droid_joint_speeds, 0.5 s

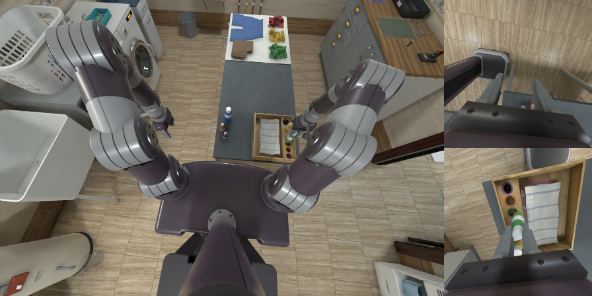R joints 26 29 38 90 0 23 -26, 397 -352 993, -1 0 -100, 0 100 0, 21. L joints 23 14 32 118 -1 16 -113, 325 302 1052, 0 0 -100, 100 -1 0, 60. Torso joints 862. Base. Camera -2 5 1712, 36 3 -93, 9 -100 0

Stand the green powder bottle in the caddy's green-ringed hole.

[0.09, 0.10, 0.01, -0.08, 0.00, -0.03, -0.08, 0.81, 0.00, 0.00, 0.00, 0.00, 0.00, 0.00, 0.00, 0.36, 0.000, 0.000, 0.000, 0.000]
